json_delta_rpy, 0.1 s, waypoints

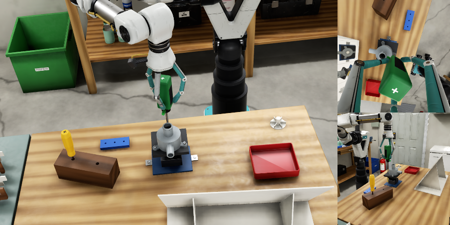R 548 -272 221, 1 -1 -100, -95 31 -1, 39, tips 0 -22 199, 24 16 199, -23 15 199. Camera 1637 -219 1198, -73 -3 -68, 4 100 -8

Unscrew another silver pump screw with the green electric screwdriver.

{"arm": {"position": {"x": 0.1, "y": -0.3, "z": -3.7}, "rotation": {"roll": 0.0, "pitch": 0.3, "yaw": 0.0}, "grip": 0.14, "thumb": {"thumb_x": 0.0, "thumb_y": 21.0, "thumb_z": -6.2}, "index": {"index_x": -54.9, "index_y": -19.2, "index_z": -26.9}, "middle": {"middle_x": 55.1, "middle_y": -19.2, "middle_z": -28.0}}}
